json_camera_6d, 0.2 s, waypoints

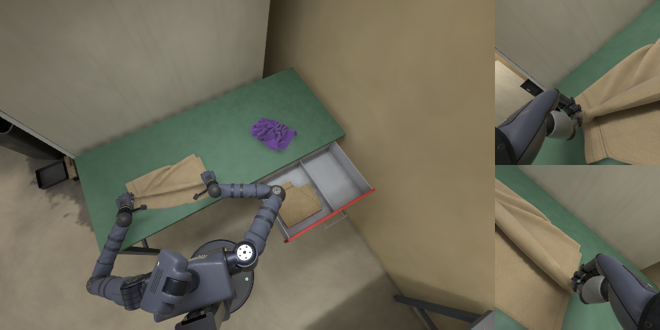R -244 96 1359, -9 25 96, -46 -87 18, 0, tips 16 49 121, 22 59 127, 2 53 124, -13 49 122, -28 51 110. L -673 201 1325, -14 14 98, 44 90 -7, 0, tips 17 -50 119, 23 -63 127, 4 -58 125, -12 -52 122, -28 -53 109. Base. Camera 2183, 1 -38 -92
{"right": {"position": [-0.244, 0.096, 1.359], "rotation": [-0.885, 0.424, -0.191, -0.456, -0.871, 0.184], "gripper": 0.000, "thumb": [0.016, 0.049, 0.121], "index": [0.022, 0.059, 0.127], "middle": [0.002, 0.053, 0.124], "ring": [-0.013, 0.049, 0.122], "little": [-0.028, 0.051, 0.110]}, "left": {"position": [-0.673, 0.201, 1.325], "rotation": [0.889, -0.418, 0.186, 0.436, 0.897, -0.067], "gripper": 0.000, "thumb": [0.017, -0.050, 0.119], "index": [0.023, -0.063, 0.127], "middle": [0.004, -0.058, 0.125], "ring": [-0.012, -0.052, 0.122], "little": [-0.028, -0.053, 0.109]}, "base": [0.000, 0.000, 0.000]}

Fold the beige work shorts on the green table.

{"right": {"position": [-0.241, 0.101, 1.359], "rotation": [-0.886, 0.424, -0.191, -0.456, -0.871, 0.184], "gripper": 0.000, "thumb": [0.021, 0.079, 0.101], "index": [0.019, 0.032, 0.114], "middle": [0.004, 0.043, 0.119], "ring": [-0.013, 0.049, 0.122], "little": [-0.028, 0.051, 0.110]}, "left": {"position": [-0.672, 0.204, 1.326], "rotation": [0.889, -0.418, 0.187, 0.434, 0.899, -0.054], "gripper": 0.000, "thumb": [0.020, -0.076, 0.102], "index": [0.019, -0.033, 0.113], "middle": [0.005, -0.045, 0.119], "ring": [-0.012, -0.052, 0.122], "little": [-0.027, -0.053, 0.109]}, "base": [0.000, 0.000, 0.000]}
